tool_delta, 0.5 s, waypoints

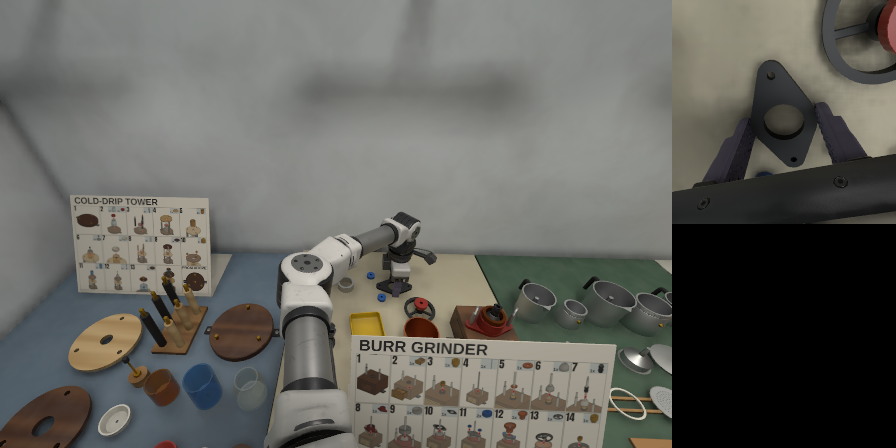R 179 683 603, 0 100 1, -4 1 -100, 59. Base. Camera 1476, 0 60 80, 100 0 0

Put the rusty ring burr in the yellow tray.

R501500481500500500515 B500500500
